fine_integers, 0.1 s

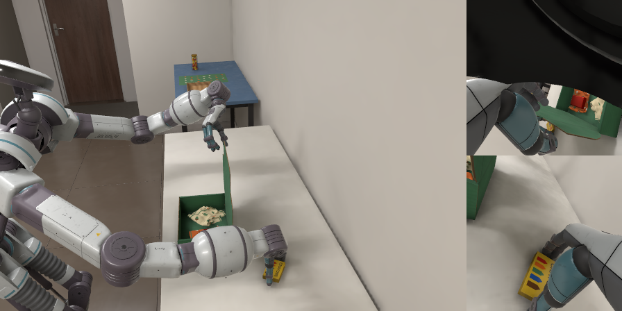R 911 -283 23, 1 0 -100, 51 86 0, 110, tips 21 -8 154, 34 123 155, 9 123 155. L 778 190 305, 28 -45 -85, 62 76 -20, 60, tips 22 -18 153, 33 -98 155, 9 -98 154. Base. Camera 636 -1301 1041, 12 88 -47, 99 -15 -3
91086,-28333,2340,8273,30242,46,11009,2114,-765,15359,3378,12262,15495,905,12305,15461,77801,18954,30541,8231,25450,-4949,6021,2164,-1773,15335,3326,-9817,15477,877,-9849,15444,0,0,0

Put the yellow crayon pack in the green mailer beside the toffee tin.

91082,-28342,2346,8273,30241,46,10332,2112,-522,15374,3382,11936,15487,906,11860,15463,77795,18978,30543,8231,25448,-4948,6007,2175,-1752,15336,3325,-9775,15478,875,-9875,15444,-5,9,0
